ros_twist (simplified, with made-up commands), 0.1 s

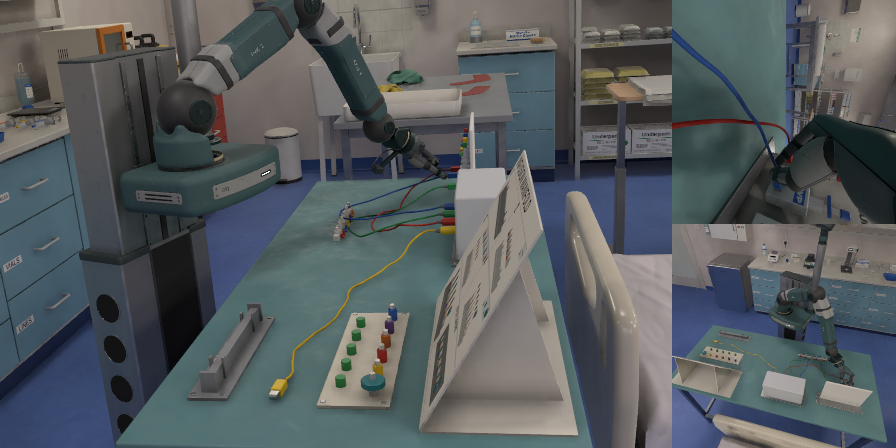R 314 630 63, 67 31 -67, -41 91 0, 0, tips 15 37 124, 16 57 125, 6 44 74. Base. Camera 1103 -1205 554, -50 82 -29, 87 50 -8

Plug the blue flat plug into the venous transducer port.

twist: {linear: {x: 0.013, y: 0.005, z: -0.001}, angular: {x: 0.00, y: 0.00, z: 0.00}}
gripper: {position: 0.000}
thumb: {thumb_x: 0.001, thumb_y: 0.015, thumb_z: -0.005}
index: {index_x: 0.001, index_y: -0.014, index_z: -0.009}
middle: {middle_x: 0.000, middle_y: 0.000, middle_z: 0.000}
cmd_vel: {linear: {x: 0.000, y: 0.000}, angular: {z: 0.00}}
